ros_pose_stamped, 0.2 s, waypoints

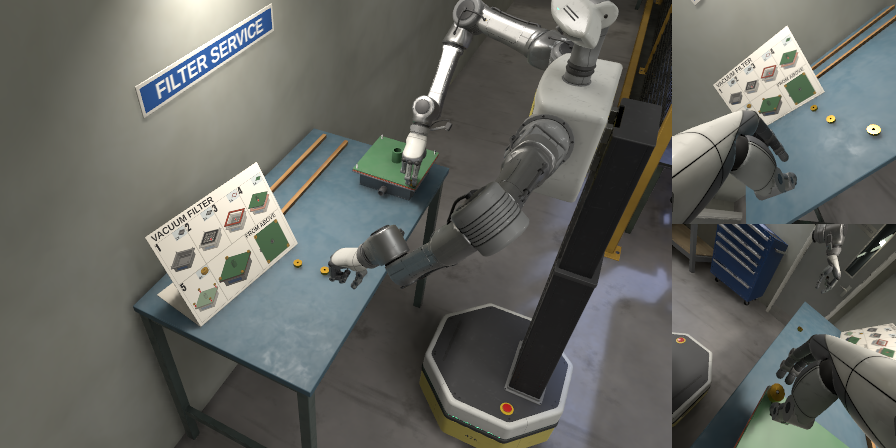R 456 -66 118, 0 0 -100, -7 100 0, 35, tips 14 25 134, 26 76 135, 7 76 135, -11 44 71. L 422 504 173, 0 0 -100, -100 0 0, 9, tips 16 -33 134, 16 -69 135, 7 -47 80, -11 -44 71. Base. Camera 10 1354 1250, 34 -65 -68, -88 -47 0
right_pose: {position: {x: 0.4561, y: -0.0663, z: 0.1177}, orientation: {x: -0.034, y: 0.999, z: -0.001, w: 0.001}}
right_gripper: {position: 0.0354}
right_thumb: {thumb_x: 0.0143, thumb_y: 0.0246, thumb_z: 0.1341}
right_index: {index_x: 0.0260, index_y: 0.0762, index_z: 0.1352}
right_middle: {middle_x: 0.0071, middle_y: 0.0762, middle_z: 0.1352}
right_ring: {ring_x: -0.0107, ring_y: 0.0435, ring_z: 0.0710}
left_pose: {position: {x: 0.4218, y: 0.5036, z: 0.1734}, orientation: {x: 0.706, y: -0.709, z: 0.001, w: 0.003}}
left_gripper: {position: 0.0093}
left_thumb: {thumb_x: 0.0156, thumb_y: -0.0325, thumb_z: 0.1340}
left_index: {index_x: 0.0164, index_y: -0.0686, index_z: 0.1352}
left_middle: {middle_x: 0.0067, middle_y: -0.0473, middle_z: 0.0801}
left_ring: {ring_x: -0.0110, ring_y: -0.0435, ring_z: 0.0712}
base: {forward: 0.0000, left: 0.0000, turn_left: 0.000}

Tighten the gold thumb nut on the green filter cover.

right_pose: {position: {x: 0.4555, y: -0.0667, z: 0.1177}, orientation: {x: -0.065, y: 0.998, z: -0.002, w: 0.000}}
right_thumb: {thumb_x: 0.0148, thumb_y: 0.0244, thumb_z: 0.1342}
right_ring: {ring_x: -0.0107, ring_y: 0.0431, ring_z: 0.0712}
left_pose: {position: {x: 0.4220, y: 0.5036, z: 0.1734}, orientation: {x: 0.706, y: -0.709, z: 0.001, w: 0.003}}
left_gripper: {position: 0.0092}
left_thumb: {thumb_x: 0.0154, thumb_y: -0.0325, thumb_z: 0.1340}
left_index: {index_x: 0.0162, index_y: -0.0694, index_z: 0.1350}
left_middle: {middle_x: 0.0070, middle_y: -0.0476, middle_z: 0.0800}
left_ring: {ring_x: -0.0110, ring_y: -0.0442, ring_z: 0.0708}
base: {forward: 0.0001, left: -0.0005, turn_left: 0.000}
